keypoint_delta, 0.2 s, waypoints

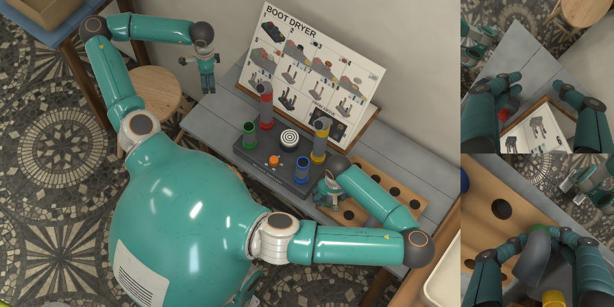R 213 1655 657, 0 100 0, -100 0 -2, 28, tips 0 -22 144, 12 23 146, -12 23 146. L -153 1549 1034, 0 100 -1, -2 1 100, 50, tips 0 34 145, 12 -33 146, -12 -33 147. Base. Camera 1701, -5 89 44, 100 6 0

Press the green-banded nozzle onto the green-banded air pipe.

R499449500484500493514499508t500534482i500471488m500471488 L499500501502500502502499493t500501500i500500500m500500500 B499500500
